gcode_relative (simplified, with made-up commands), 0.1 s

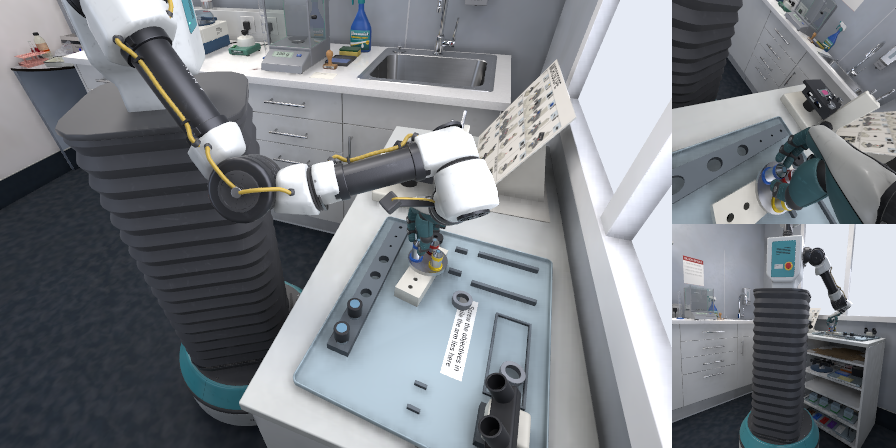R 455 -333 906, 0 1 -100, 11 99 0, 23, tips 15 27 124, 24 66 125, 7 65 126, -10 40 66, -22 39 59. Base. Camera 224 -801 1382, 11 76 -65, 99 -16 -3

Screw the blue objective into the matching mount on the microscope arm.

G91 G1 X0.0 Y0.0 Z0.0 A0.0 B0.0 C0.0 S13.6
